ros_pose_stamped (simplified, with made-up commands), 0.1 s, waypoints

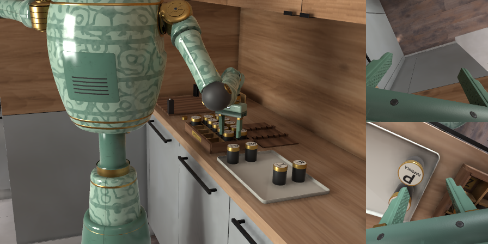R 155 -420 112, 0 0 -100, 40 92 0, 62. L 425 369 364, 0 0 -100, 0 100 0, 110. Base. Camera -1504 -577 674, 93 19 -30, 21 -98 1
right_pose: {position: {x: 0.1545, y: -0.4195, z: 0.1123}, orientation: {x: -0.204, y: -0.979, z: 0.001, w: 0.001}}
right_gripper: {position: 0.0617}
left_pose: {position: {x: 0.4252, y: 0.3693, z: 0.3636}, orientation: {x: -0.001, y: 1.000, z: -0.001, w: 0.000}}
left_gripper: {position: 0.1100}
base: {forward: 0.0000, left: 0.0000, turn_left: 0.000}

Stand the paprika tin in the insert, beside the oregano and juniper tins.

right_pose: {position: {x: 0.1307, y: -0.4338, z: 0.1020}, orientation: {x: -0.206, y: -0.979, z: 0.003, w: 0.001}}
left_pose: {position: {x: 0.4247, y: 0.3692, z: 0.3639}, orientation: {x: -0.001, y: 1.000, z: 0.000, w: 0.000}}
base: {forward: 0.0003, left: 0.0002, turn_left: 0.000}
